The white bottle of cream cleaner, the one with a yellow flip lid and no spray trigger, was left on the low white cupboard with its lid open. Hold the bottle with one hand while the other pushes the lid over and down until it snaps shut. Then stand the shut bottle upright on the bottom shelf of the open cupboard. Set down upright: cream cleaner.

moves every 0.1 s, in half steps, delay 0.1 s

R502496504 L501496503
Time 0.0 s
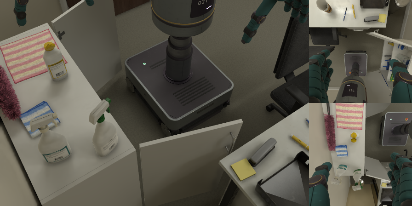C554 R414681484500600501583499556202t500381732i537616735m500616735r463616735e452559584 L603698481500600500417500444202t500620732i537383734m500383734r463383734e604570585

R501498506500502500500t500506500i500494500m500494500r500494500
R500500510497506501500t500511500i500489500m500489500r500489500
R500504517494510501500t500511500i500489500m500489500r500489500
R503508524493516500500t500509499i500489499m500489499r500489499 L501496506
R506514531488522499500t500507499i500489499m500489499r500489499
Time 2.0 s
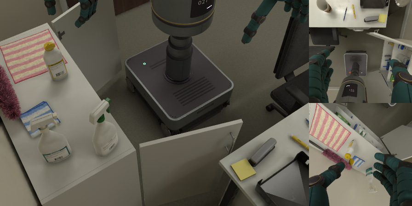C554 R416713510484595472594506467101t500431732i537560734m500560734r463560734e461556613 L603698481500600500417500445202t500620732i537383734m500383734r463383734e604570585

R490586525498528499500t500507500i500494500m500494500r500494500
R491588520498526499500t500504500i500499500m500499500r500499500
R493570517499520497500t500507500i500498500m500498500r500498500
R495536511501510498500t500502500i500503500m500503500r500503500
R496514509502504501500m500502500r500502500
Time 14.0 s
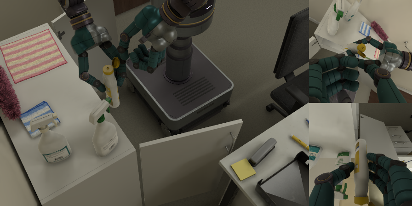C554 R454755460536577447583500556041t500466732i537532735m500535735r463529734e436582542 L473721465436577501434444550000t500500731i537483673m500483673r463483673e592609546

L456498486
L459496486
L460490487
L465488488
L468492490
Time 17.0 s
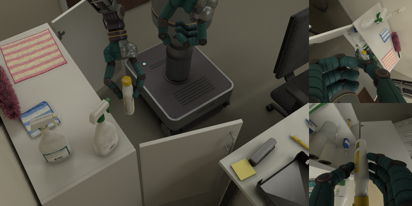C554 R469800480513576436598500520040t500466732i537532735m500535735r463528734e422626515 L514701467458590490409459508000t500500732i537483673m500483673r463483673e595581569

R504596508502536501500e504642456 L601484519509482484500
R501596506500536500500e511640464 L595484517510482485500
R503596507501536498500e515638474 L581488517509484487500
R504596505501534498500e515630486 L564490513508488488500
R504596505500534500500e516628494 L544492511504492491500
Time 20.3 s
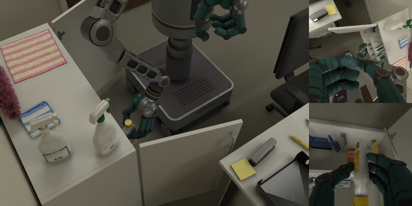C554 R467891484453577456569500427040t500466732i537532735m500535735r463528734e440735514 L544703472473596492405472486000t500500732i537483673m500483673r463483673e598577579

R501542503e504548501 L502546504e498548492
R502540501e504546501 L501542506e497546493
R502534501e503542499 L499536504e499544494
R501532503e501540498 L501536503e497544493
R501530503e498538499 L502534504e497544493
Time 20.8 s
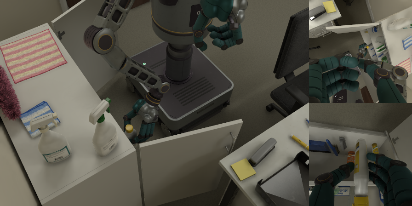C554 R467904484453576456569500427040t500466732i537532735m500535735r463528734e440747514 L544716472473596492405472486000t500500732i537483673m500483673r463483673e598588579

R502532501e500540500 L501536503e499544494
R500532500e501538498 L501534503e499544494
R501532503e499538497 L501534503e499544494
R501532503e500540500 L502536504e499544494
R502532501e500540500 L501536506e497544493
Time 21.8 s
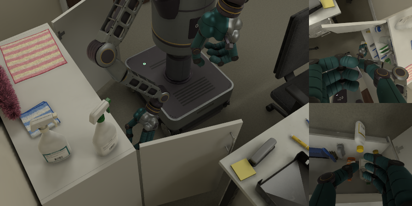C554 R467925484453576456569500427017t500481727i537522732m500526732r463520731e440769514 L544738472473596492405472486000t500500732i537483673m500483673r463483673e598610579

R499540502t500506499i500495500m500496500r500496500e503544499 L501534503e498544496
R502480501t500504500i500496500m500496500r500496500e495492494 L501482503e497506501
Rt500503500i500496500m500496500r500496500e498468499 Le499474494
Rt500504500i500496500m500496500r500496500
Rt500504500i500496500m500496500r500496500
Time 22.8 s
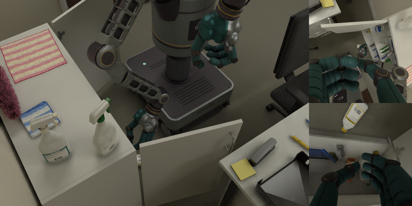C554 R467927484453576456569500427008t500484731i537516734m500520735r463515734e440772514 L544739472473596492405472486000t500500732i537483673m500483673r463483673e598613579

Rt500504500i500495500m500495500r500496500
Rt500496500i500503500m500499500r500504500
R501502503501502498500t500490500i500510500m500507500r500511500
R498510503502506494500t500483500i500516500m500513500r500517500
R494520505504512488500t500481500i500518500m500517500r500518500
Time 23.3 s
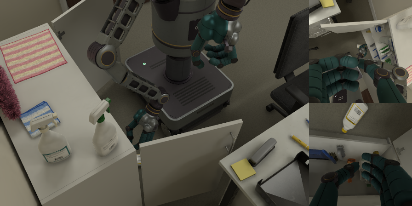C554 R467928484453577457568500427012t500479732i537519735m500519735r463519735e440772514 L544739472473596492405472486000t500500732i537483673m500483673r463483673e598613579

R493530507506516485500t500480500i500519500m500518500r500519500
R492538509508518481500t500480500i500519500m500519500r500519500e476504525
R492544512509522477500t500481500i500519500m500519500r500519500e470504530
R489546512510524475500t500481500i500518500m500519500r500519500e468502532
R489546512511522474500t500481500i500518500m500519500r500518500e470502530
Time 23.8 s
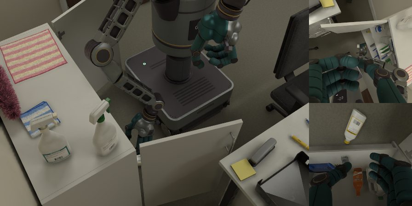C554 R465939487459586470553496415067t500451732i537547735m500547735r463547735e435773519 L544739472473596492405472486000t500500732i537483673m500483673r463483673e598613579

R488546511509522472500t500480500i500518500m500519500r500518500e472504529
R488546511508522474500t500483500i500515500m500515500r500515500e475506529
R488546511508522474500t500489500i500510500e478508528
R488546514508522474500e483510527
R488546514508524474500e487512525
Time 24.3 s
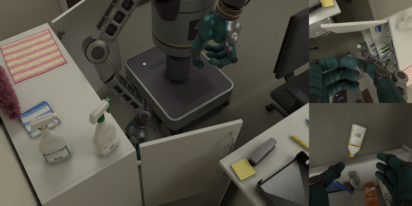C554 R462954490475596486532495405112t500428732i537569735m500569735r463569735e430776526 L544739472473596492405472486000t500500732i537483673m500483673r463483673e598613579

R489544512508524474500e495514521
R488544511507522476500e500516517
R489538509506520477500e505518513
R490532510505516482500e508518510
R491522506505512486500e509516508
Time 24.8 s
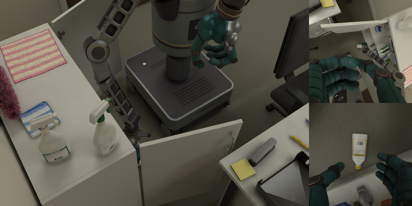C554 R460967493494600498510498401114t500428732i537570735m500570735r463570735e430780531 L544739472473596492405472486000t500500732i537483673m500483673r463483673e598613579

R497514505502508490500e507514507
R498506503
R498500503498502499500
hold
R500496500500500500500
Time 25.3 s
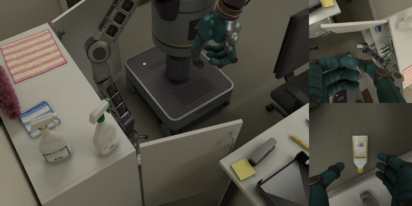C554 R459971494500600500504500400114t500428732i537570735m500570735r463570735e431782532 L544739472473596492405472486000t500500732i537483673m500483673r463483673e598613579

hold
hold
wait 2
R502500501 L501502503
R502514501e504522501 L501514503e497522493
R501532503e503538499 L501532503e499540494
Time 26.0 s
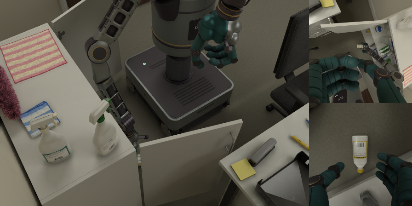C554 R459971494500600500505500400114t500428732i537570735m500570735r463570735e432782532 L544739472473596492405472486000t500500732i537483673m500483673r463483673e598613578

R501544503e504550501 L501546506e499550494
R500544500e507550500 L501546503e497548493
R500540500e507548500 L501540503e497546493
R500532500e500540500 L501530503e498544496
R500516500e494524498 L501514503e498532499
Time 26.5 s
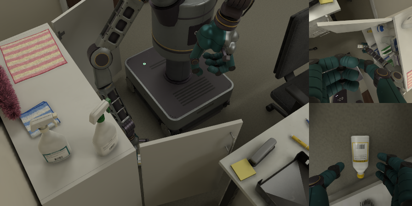C554 R460983494500600500505500400114t500428732i537570735m500570735r463570735e432794532 L544751472473596492405472486000t500500732i537483673m500483673r463483673e598624578

R500500500
hold
hold
hold
R503510502t500501500i500499500m500499500r500499500
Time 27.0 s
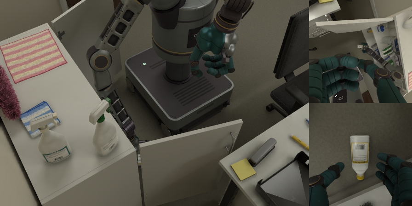C554 R459985494500600500505500400114t500428732i537570735m500570735r463570735e431797532 L544753472473596492405472486000t500500732i537483673m500483673r463483673e598627579

R507522505t500505500i500495500m500495500r500495500
R510540507
R508552506499498502500t500505500i500495500m500495500r500495500
R507554505t500505500i500495500m500495500r500495500e557558520
R503548502t500505500i500495500m500495500r500495500e555554526
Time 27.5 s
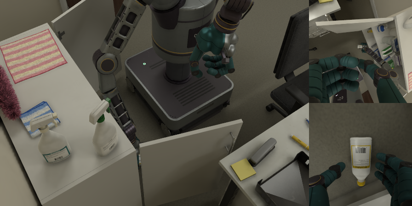C554 R461994495500600501505501400106t500432732i537566735m500565735r463565735e439804533 L544754472473596492405472486000t500500732i537483673m500483673r463483673e598627579

R499534502t500505500i500495500m500495500r500495500e545542519
R498520499t500505500i500495500m500495500r500495500e533528513
R496508499t500505500i500495500m500495500r500495500e519514508
R499502502497500501500t500505500i500495500m500495500r500495500e509508504
Rt500505500i500495500m500495500r500495500
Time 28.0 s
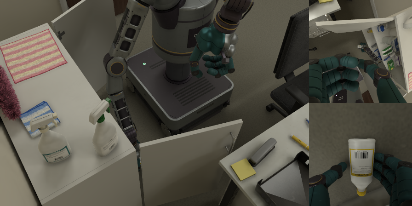C554 R462999495500600501506501400092t500438732i537559735m500558735r463559735e449813537 L544754472473596492405472486000t500500732i537483673m500483673r463483673e598627579

Rt500505500i500495500m500495500r500495500
Rt500505500i500495500m500495500r500495500
Rt500505500i500499500m500499500r500495500
Rt500505500r500500499
Rt500505500r500501500
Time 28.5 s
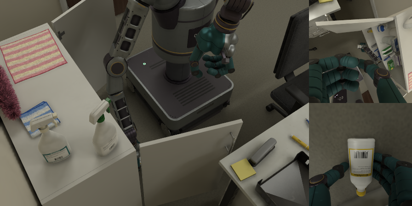C554 R461999495500600500506500400080t500444732i537553735m500553735r463552735e449813537 L544754472473596492405472486000t500500732i537483673m500483673r463483673e598627578

Rt500505500
Rt500505499
Rt500506500
Rt500504499i500497499m500497499r500498499
Rt500510498i500493499m500493499r500494499
Rt500517495i500489498m500489498r500490498
R503492499t500519495i500489498m500488498r500489499
R506484502t500520495i500488498m500488498
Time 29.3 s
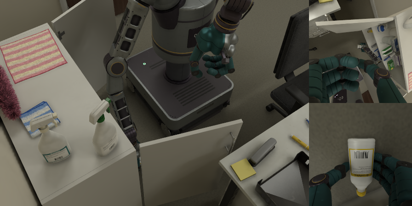C554 R461999495500600500506500400073t500451732i537553735m500553735r463553734e449813537 L544754472473596492405472486000t500500732i537483673m500483673r463483673e598627578

R512470504
R521448505499500502500r500489498
R534428507501500503500
R543418501502504511500e470454462
R547416491505506521500e497466459
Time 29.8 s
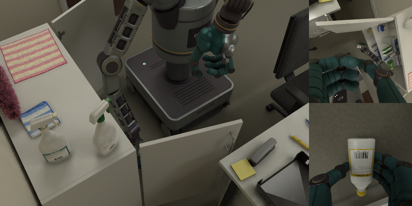C554 R466995496498600498505498400072t500452732i537552735m500552735r463552735e441804532 L544754472473596492405472486000t500500732i537483673m500483673r463483673e598627579

R551420479505508528500
R547426471504508532500
R543428469504508537500
R543426469504508537500e587500441
R543414474504510537500
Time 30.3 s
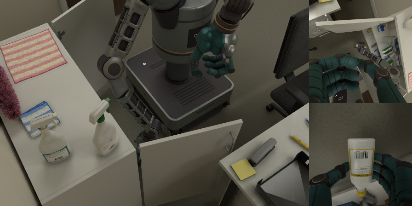C554 R477975491472596500498500400072t500452732i537552735m500552735r463552735e448797518 L544754472473596492405472486000t500500732i537483673m500483673r463483673e598627578

R538404480503510534500
R526394487504506529500e555474453
R515390496505504525500e529468462
R504388505503504517500e502458465
R496390512504502512500e484448470 L499496504
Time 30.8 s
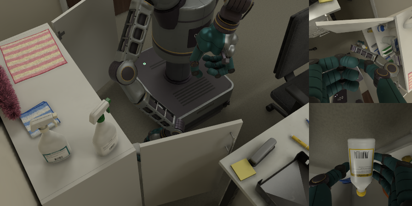C554 R484950486446584504491499400072t500452732i537552735m500552735r463552735e462791505 L544754472473596492405472486000t500500732i537483673m500483673r463483673e598627578

R485390519e467442477
R481390524504502505500e458440483
R478390524e454438485
R479392527e458436488
R477392526505502503500e461434490
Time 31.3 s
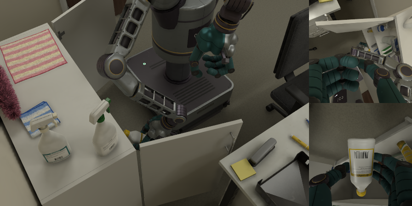C554 R481921490443582503491498400072t500452732i537552735m500552735r463552735e450773500 L544754472473596492405472486000t500500732i537483673m500483673r463483673e598627579

R477390526e460434494 L502496504
R477392526505500503500e463434497 L502498504
R477392526e468434497
R478392524e476432496
R480390522504502508500e482434495
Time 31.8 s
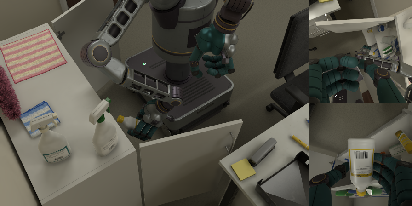C554 R475894497444583502493498400072t500452732i537552735m500552735r463552735e436753499 L544754472473596492405472486000t500500732i537483673m500483673r463483673e598627578

R479390520504500512500e491438492
R480390515503498514500e501440488
R479390512503498517500e513436482
R482390509504498519500e539410464
R483390507502496521500e566394453 Le497504493
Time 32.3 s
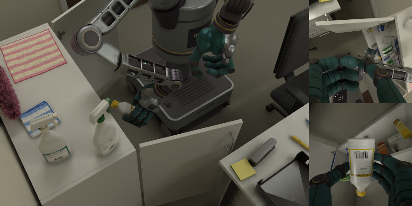C554 R469865501438579501495497400072t500452732i537552735m500552735r463552735e431733498 L544754472473596492405472486000t500500732i537483673m500483673r463483673e598628578

R483388503502496526500e579392453
R482390502502496528500e590402458
R482388497502496528500e600402465
R483390496501494530500e609398469
R485388494500494532500e614406476 L501494503
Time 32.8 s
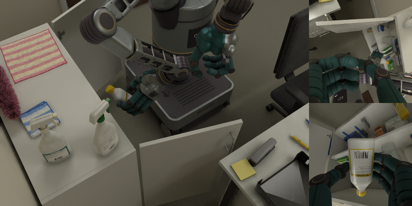C554 R463837502424565496501495400072t500452732i537552735m500552735r463552735e450704488 L544754472473596492405472486000t500500732i537483673m500483673r463483673e598628579

R485390494500496532500e607416486
R483390496500496532500e601424495
R482390497500494532500e594430502
R482390497500494532500e599432508
R482390497500494532500e607430514
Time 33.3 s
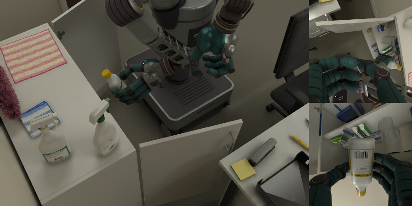C554 R457809499410543488510495401072t500452732i537552735m500552735r463552734e476679486 L544754472473596492405472486000t500500732i537483673m500483673r463483673e598627578

R483390496500494532500e604434518
R485390497498494530500e591444524
R482392497498494530500e590446528
R475394490498494530500e580458529
R468400483498496530500e565464526
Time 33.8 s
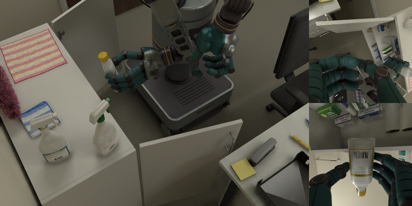C554 R451781497404518481519498402072t500452732i537552735m500552735r463552734e501660493 L544754472473596492405472486000t500500732i537483673m500483673r463483673e598628578

R453422463498496523500e525476520
R439446443497498518500
R430470432
R429488427498498506500
R431496428
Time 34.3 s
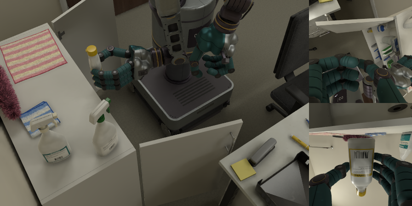C554 R437764485402502478522500402072t500452732i537552735m500552735r463552734e503652498 L544754472473596492405472486000t500500732i537483673m500483673r463483673e598627579

R436500434e464512492
R450506449e471518489
R465516463
R484518481
R496512495
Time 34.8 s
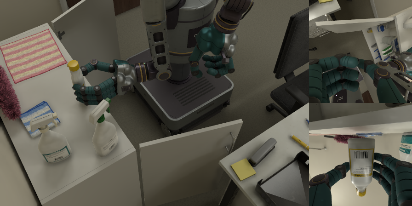C554 R421768468402500478522500402072t500452732i537552735m500552735r463552734e495656496 L544754472473596492405472486000t500500732i537483673m500483673r463483673e598627579

R501504503
hold
R499494504
hold
hold
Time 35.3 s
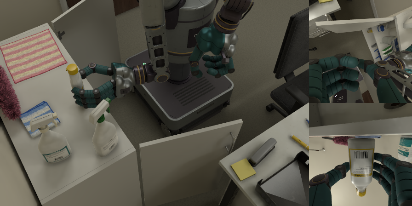C554 R421770467403500477523500403072t500452732i537552735m500552735r463552734e496658494 L544754472473596492405472486000t500500732i537483673m500483673r463483673e598627579

hold
hold
R502494504
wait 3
R501496503
R501500503
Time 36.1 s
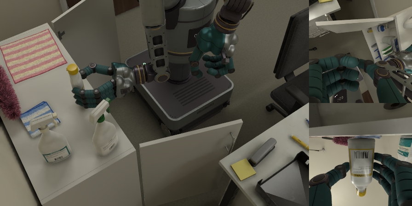C554 R421770467403500477523500403072t500452732i537552735m500552735r463552734e496658494 L544754472473596492405472486000t500500732i537483673m500483673r463483673e598627579

R501504503
R501504503500502500500
R501504503
R501506503
R501494503
